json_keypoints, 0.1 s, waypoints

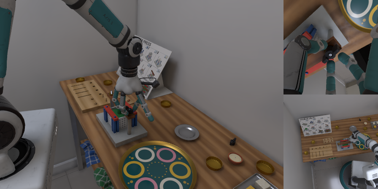R 426 226 972, 0 0 -100, -97 -24 0, 32, tips 0 -24 146, 109 -35 132, 14 18 147, -15 21 146, -112 -37 129. Base. Camera 282 -432 1416, 25 84 -49, 96 -27 3
{"arm": {"points": [426.7, 226.4, 1092.0, 451.8, 232.7, 972.0, 401.1, 220.1, 972.1], "thumb": [0.0, -23.8, 146.3], "index": [109.3, -35.2, 132.5], "middle": [13.6, 18.3, 146.7], "ring": [-14.9, 20.8, 146.2], "little": [-112.4, -36.6, 129.3]}, "base": [0.0, 0.0, 0.000]}

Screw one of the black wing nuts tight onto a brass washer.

{"arm": {"points": [426.8, 227.2, 1090.1, 443.0, 231.4, 970.1, 410.0, 222.9, 970.1], "thumb": [0.0, -14.9, 146.4], "index": [113.6, -36.5, 128.2], "middle": [6.4, 9.4, 146.4], "ring": [-9.7, 13.4, 146.4], "little": [-112.3, -36.6, 129.7]}, "base": [-0.3, 0.6, 0.000]}
